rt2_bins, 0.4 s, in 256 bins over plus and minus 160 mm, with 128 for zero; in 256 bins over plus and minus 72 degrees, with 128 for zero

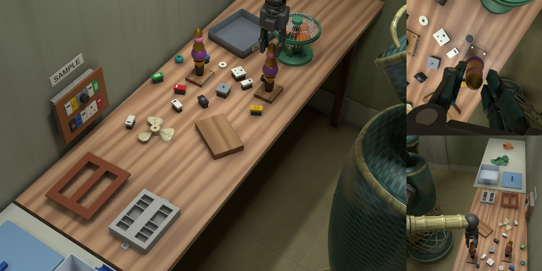R 651 -400 209, 0 0 -100, -97 -23 0, 38. Camera -86 901 1396, 42 -53 -73, -80 -60 -3

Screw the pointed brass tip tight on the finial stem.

0 128 128 128 128 128 209 168
